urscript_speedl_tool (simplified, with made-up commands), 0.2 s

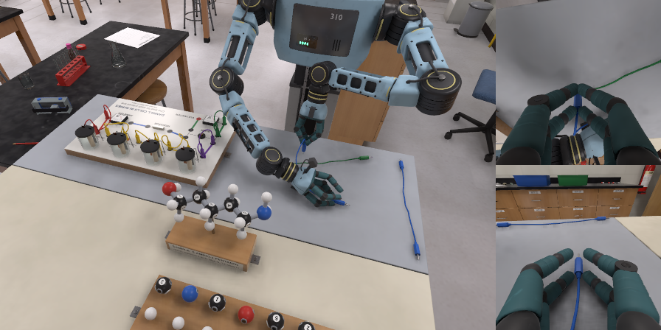R 269 708 588, 89 31 -35, -36 0 -93, 12, tips 19 -14 131, 19 14 131, -19 14 131, -19 -14 131. L 209 664 798, -11 96 -26, 92 0 -40, 0, tips 19 5 131, 19 -6 131, -19 -10 131, -19 7 131. Base. Camera 1585, 1 70 71, 100 -2 0

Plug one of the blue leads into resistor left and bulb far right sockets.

right: speedl(in_tool([0.000, 0.000, 0.000, 0.00, 0.00, 0.00]), a=5)
right: rq_move(251)
right: set_thumb([0.000, 0.014, -0.001])
right: set_index([0.000, -0.014, -0.001])
right: set_middle([0.000, -0.015, -0.001])
right: set_ring([0.000, 0.013, -0.001])
left: speedl(in_tool([0.000, 0.000, 0.000, 0.00, 0.00, 0.00]), a=5)
left: rq_move(255)
left: set_thumb([0.000, 0.000, 0.000])
left: set_index([0.000, 0.000, 0.000])
left: set_middle([0.000, 0.000, 0.000])
left: set_ring([0.000, 0.000, 0.000])
set_base([0.000, 0.000, 0.00])
